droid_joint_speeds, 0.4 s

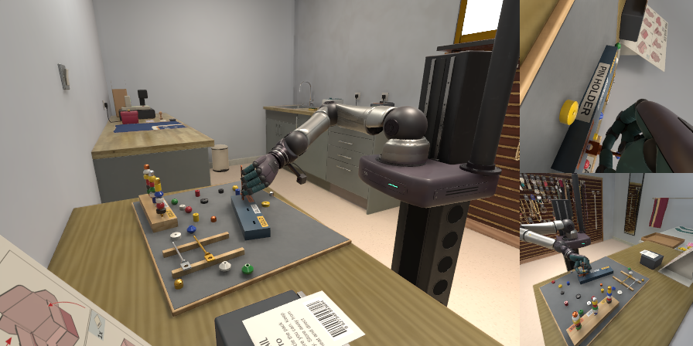R joints 82 88 79 125 -147 18 -12, 557 -40 56, 85 -19 -49, 25 97 6, 0, tips 17 37 106, 19 51 108, 6 44 68, -10 42 60, -22 40 54. Torso joints 661. Base. Camera 704 667 334, -27 -92 -30, -96 29 -2

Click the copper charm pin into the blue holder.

[0.02, 0.12, -0.01, -0.01, 0.07, 0.03, -0.18, 1.00, 0.000, 0.000, 0.000, 0.000, 0.000, 0.000, 0.000, 0.000, -0.004, 0.000, 0.000, 0.000, -0.001, 0.000, -0.003, 0.005, 0.000, 0.000, 0.000]
